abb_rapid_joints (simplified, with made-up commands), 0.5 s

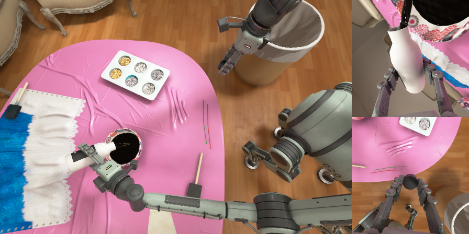R joints 82 -5 -88 74 -106 79 -132, 546 207 237, 18 16 -97, 54 -84 -4, 35. L joints 15 36 31 52 79 -30 -3, 627 743 142, 90 29 -31, -41 37 -83, 55. Torso joints 212. Camera 360 547 732, 28 -19 -94, -63 -77 -4
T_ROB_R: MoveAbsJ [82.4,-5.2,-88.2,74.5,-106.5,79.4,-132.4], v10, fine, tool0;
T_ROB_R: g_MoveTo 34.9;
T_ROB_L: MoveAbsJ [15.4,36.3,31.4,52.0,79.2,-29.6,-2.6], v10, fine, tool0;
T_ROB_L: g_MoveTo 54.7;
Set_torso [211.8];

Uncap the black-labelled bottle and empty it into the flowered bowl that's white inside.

T_ROB_R: g_MoveTo 24.0;
T_ROB_L: MoveAbsJ [12.6,36.6,27.2,58.8,73.3,-27.0,-8.4], v60, fine, tool0;
T_ROB_L: g_MoveTo 45.0;
